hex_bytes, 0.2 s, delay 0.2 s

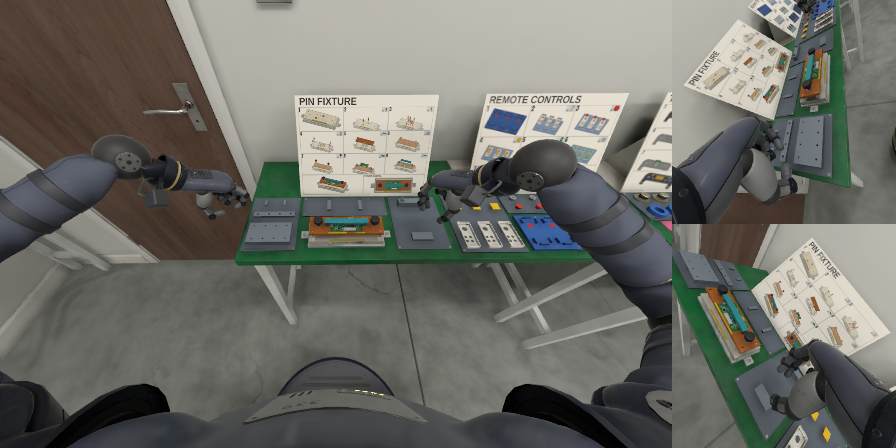R 229 398 347, 0 100 0, -50 0 86, 32, tips 15 23 124, 23 70 125, 7 70 125, -10 40 66, -21 40 59. L -262 422 367, 0 100 0, -81 1 -58, 11, tips 18 -28 106, 17 -66 108, 7 -43 74, -10 -40 66, -21 -39 59. Base. Head 0 52. Camera 1347, 0 79 62, 100 0 0

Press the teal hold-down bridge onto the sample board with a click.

done
